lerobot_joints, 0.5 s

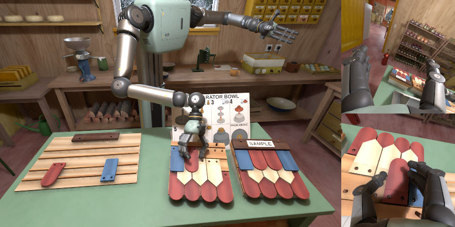R joints 21 34 -42 95 11 -87 146, 601 -340 119, 41 -49 -77, -54 -81 23, 46, tips 0 -35 145, 23 29 146, 0 29 146, -23 37 147. L joints 51 86 -54 123 -2 -4 -166, 626 265 542, 84 -54 -7, -50 -81 30, 126, tips 0 76 145, 23 -74 147, 0 -74 147, -23 -74 147. Torso joints 898. Base. Camera 902 -771 654, -60 59 -54, 70 72 0
{"right_j1.pos": 20.8, "right_j2.pos": 34.3, "right_j3.pos": -41.8, "right_j4.pos": 94.8, "right_j5.pos": 11.2, "right_j6.pos": -86.9, "right_j7.pos": 145.9, "right_grip.pos": 37, "right_thumb_x.pos": 0.0, "right_thumb_y.pos": -35.2, "right_thumb_z.pos": 145.3, "right_index_x.pos": 23.0, "right_index_y.pos": 29.5, "right_index_z.pos": 146.4, "right_middle_x.pos": 0.0, "right_middle_y.pos": 28.7, "right_middle_z.pos": 146.2, "right_ring_x.pos": -23.0, "right_ring_y.pos": 37.4, "right_ring_z.pos": 147.3, "left_j1.pos": 50.7, "left_j2.pos": 85.7, "left_j3.pos": -54.4, "left_j4.pos": 123.5, "left_j5.pos": -2.0, "left_j6.pos": -4.5, "left_j7.pos": -166.4, "left_grip.pos": 100, "left_thumb_x.pos": 0.0, "left_thumb_y.pos": 75.7, "left_thumb_z.pos": 144.9, "left_index_x.pos": 23.0, "left_index_y.pos": -74.0, "left_index_z.pos": 146.5, "left_middle_x.pos": 0.0, "left_middle_y.pos": -74.0, "left_middle_z.pos": 146.5, "left_ring_x.pos": -23.0, "left_ring_y.pos": -74.0, "left_ring_z.pos": 146.5, "t1.pos": 897.8, "forward.pos": 0.0, "left.pos": 0.0, "turn_left.pos": 0.0}

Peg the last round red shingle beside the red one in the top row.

{"right_j1.pos": 12.3, "right_j2.pos": 38.8, "right_j3.pos": -32.2, "right_j4.pos": 105.1, "right_j5.pos": 11.6, "right_j6.pos": -89.0, "right_j7.pos": 140.9, "right_grip.pos": 49, "right_thumb_x.pos": 0.0, "right_thumb_y.pos": -41.1, "right_thumb_z.pos": 145.3, "right_index_x.pos": 23.0, "right_index_y.pos": 38.0, "right_index_z.pos": 146.4, "right_middle_x.pos": 0.0, "right_middle_y.pos": 37.8, "right_middle_z.pos": 146.2, "right_ring_x.pos": -23.0, "right_ring_y.pos": 39.9, "right_ring_z.pos": 146.3, "left_j1.pos": 50.7, "left_j2.pos": 85.8, "left_j3.pos": -54.4, "left_j4.pos": 123.7, "left_j5.pos": -2.0, "left_j6.pos": -4.6, "left_j7.pos": -166.4, "left_grip.pos": 100, "left_thumb_x.pos": 0.0, "left_thumb_y.pos": 75.8, "left_thumb_z.pos": 144.9, "left_index_x.pos": 23.0, "left_index_y.pos": -74.1, "left_index_z.pos": 146.5, "left_middle_x.pos": 0.0, "left_middle_y.pos": -74.1, "left_middle_z.pos": 146.5, "left_ring_x.pos": -23.0, "left_ring_y.pos": -74.1, "left_ring_z.pos": 146.5, "t1.pos": 897.7, "forward.pos": 0.0, "left.pos": 0.2, "turn_left.pos": 0.0}
